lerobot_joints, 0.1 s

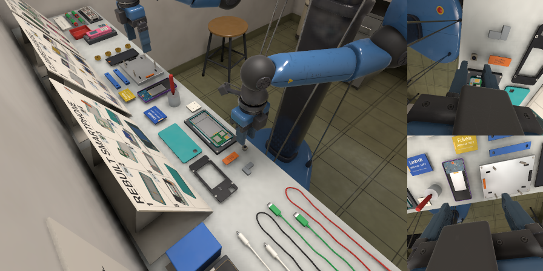R joints 27 4 111 0 -114 -27, 403 -381 185, 0 0 -100, 0 -100 0, 94. L joints -26 -10 103 0 -94 115, 341 84 66, 0 0 -100, 100 -2 0, 28. Torso joints 786. Base. Camera 694 349 605, -38 -50 -78, -78 63 -2
{"right_j1.pos": 27.2, "right_j2.pos": 3.6, "right_j3.pos": 110.8, "right_j4.pos": 0.0, "right_j5.pos": -114.4, "right_j6.pos": -27.2, "right_grip.pos": 100, "left_j1.pos": -26.5, "left_j2.pos": -9.9, "left_j3.pos": 103.4, "left_j4.pos": 0.3, "left_j5.pos": -93.6, "left_j6.pos": 115.5, "left_grip.pos": 30, "t1.pos": 786.2, "forward.pos": 0.0, "left.pos": 0.0, "turn_left.pos": 0.0}

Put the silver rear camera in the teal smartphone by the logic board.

{"right_j1.pos": 27.1, "right_j2.pos": 3.5, "right_j3.pos": 110.9, "right_j4.pos": 0.0, "right_j5.pos": -114.4, "right_j6.pos": -27.2, "right_grip.pos": 100, "left_j1.pos": -26.1, "left_j2.pos": -10.5, "left_j3.pos": 103.4, "left_j4.pos": 0.1, "left_j5.pos": -93.1, "left_j6.pos": 115.0, "left_grip.pos": 30, "t1.pos": 786.2, "forward.pos": 0.3, "left.pos": -0.2, "turn_left.pos": 0.0}
